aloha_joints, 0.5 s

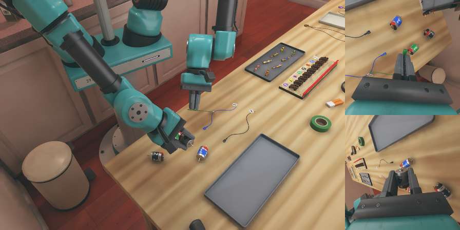R joints -7 50 110 -91 -15 93, 689 -10 861, 30 60 -75, 18 -80 -57, 27. L joints 2 41 119 139 13 13, 574 90 851, 49 -42 -76, -43 -88 20, 3. Camera 1091 -231 1445, -63 29 -72, 48 88 -6
[0.042, 0.724, 2.074, 2.418, 0.227, 0.231, 0.03, -0.127, 0.869, 1.913, -1.594, -0.267, 1.626, 0.28]

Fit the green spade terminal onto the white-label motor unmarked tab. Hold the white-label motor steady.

[0.053, 0.759, 2.131, 2.345, 0.507, 0.555, 0.00, -0.081, 0.911, 1.873, -1.746, -0.553, 1.718, 0.01]
